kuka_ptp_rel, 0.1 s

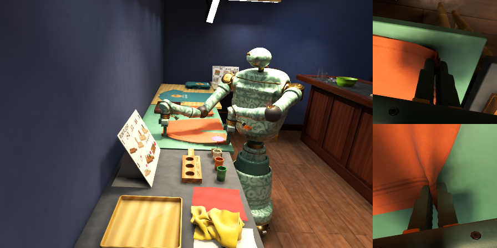R joints 48 11 23 68 120 139 148, 544 -436 27, 1 0 -100, 74 67 1, 8. L joints 85 6 -105 109 95 -91 82, 333 -45 39, 5 -7 -100, 79 61 -1, 5. Torso joints 308. Base. Camera 1672 770 691, -70 -63 -33, -68 74 4

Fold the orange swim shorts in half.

R: PTP_REL {A1 -0.13, A2 0.46, A3 -0.53, A4 0.82, A5 -0.64, A6 1.82, A7 -1.09}
R: GRIP(6.4)
L: PTP_REL {A1 1.43, A2 -0.51, A3 0.55, A4 0.36, A5 2.19, A6 -0.59, A7 0.89}
L: GRIP(6.8)
